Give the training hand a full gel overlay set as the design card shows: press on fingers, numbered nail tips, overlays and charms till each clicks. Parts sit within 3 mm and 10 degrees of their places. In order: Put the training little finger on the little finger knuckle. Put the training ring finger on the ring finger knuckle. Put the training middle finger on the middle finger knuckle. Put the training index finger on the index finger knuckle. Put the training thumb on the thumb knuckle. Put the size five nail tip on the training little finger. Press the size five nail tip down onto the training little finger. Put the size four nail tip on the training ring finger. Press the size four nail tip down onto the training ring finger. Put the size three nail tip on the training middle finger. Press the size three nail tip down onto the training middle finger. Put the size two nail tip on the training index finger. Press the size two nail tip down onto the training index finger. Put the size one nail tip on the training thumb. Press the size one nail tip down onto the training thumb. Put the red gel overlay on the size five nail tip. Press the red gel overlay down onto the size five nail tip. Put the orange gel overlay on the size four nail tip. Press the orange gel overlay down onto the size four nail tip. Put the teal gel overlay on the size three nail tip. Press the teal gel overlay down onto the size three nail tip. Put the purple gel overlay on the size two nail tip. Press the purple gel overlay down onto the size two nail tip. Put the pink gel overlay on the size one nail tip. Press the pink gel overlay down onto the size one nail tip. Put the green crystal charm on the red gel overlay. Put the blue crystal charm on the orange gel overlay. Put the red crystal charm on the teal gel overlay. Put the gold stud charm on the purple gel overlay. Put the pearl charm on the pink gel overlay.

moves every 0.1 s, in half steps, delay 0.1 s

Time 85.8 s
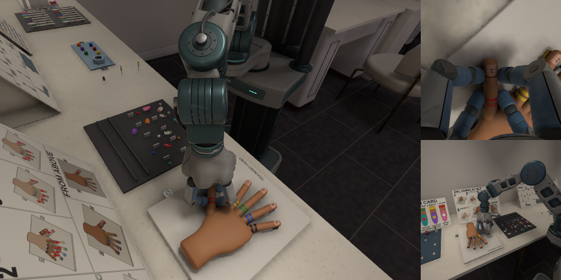C545 R511618324514599500569491428028t500477655i523500656m500524656r476500656e513517384

R498510503t500515493i475500486m500475486r525500487
R498498503t500505498i491500496m500491496r509500496
R498482503t500499500i501500500m500501500r499500500
R497466505t500499500i501500500m500501500r499500500
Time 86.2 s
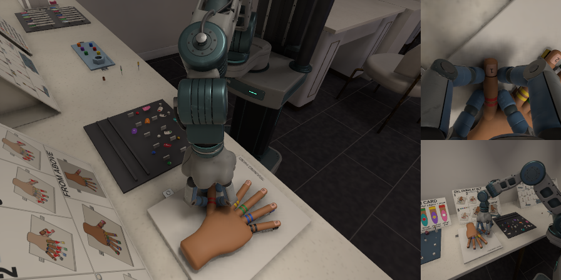C545 R511618324514599501569491428030t500476656i524500656m500525656r475500656e513517385

R489446512501500506500
R485442519501500510500i502500500m500501500
R479456524498500513500t500497501i503500501m500503501r498500501
R476472529497500515500t500496501i504500501m500503501r497500501
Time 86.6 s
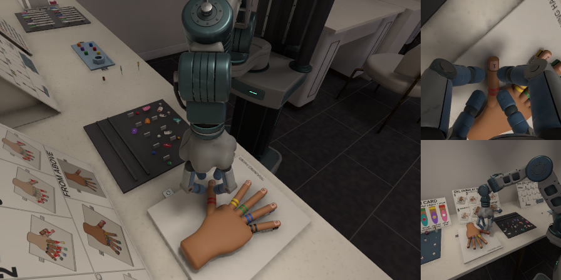C545 R509608327509600501569495428031t500475655i525500656m500526656r475500656e514513389

R477486528498500513500t500496502m500503501r497500501
R482494519499500512500r497500501
R489498509
Rm500501500
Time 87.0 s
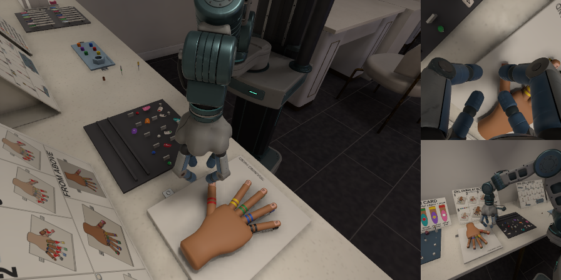C545 R504605332500600500570499428038t500471657i528500657m500528657r472500657e515508396

Ri501500500
hold
hold
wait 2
R502500501
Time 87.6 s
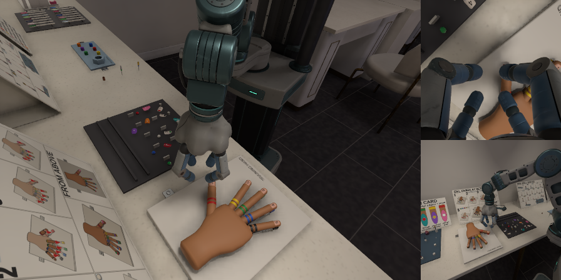C545 R504605332500600500570500428039t500471658i529500657m500529657r471500657e516508396

hold
hold
hold
Rt500496501i505500502m500504501r495500502
Rt500481505i524500506m500519505r479500505
